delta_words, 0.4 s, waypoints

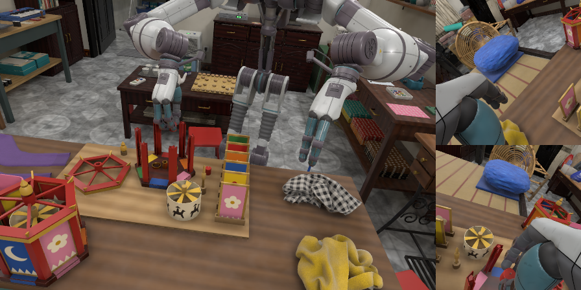R -107 475 846, 19 98 0, -36 7 -93, 15, tips 21 39 153, 31 75 154, 5 74 154. L 279 391 643, 0 100 0, 44 0 90, 119, tips 22 14 152, 30 -130 154, 6 -130 154. Camera 694, 5 54 84, 100 -8 0

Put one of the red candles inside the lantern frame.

R right 2 down 94 away 2 tipaway 1 ccw 1 tipleft 1 close 14t501511497i499493498m500497499 L down 1 near 1 tipaway 0
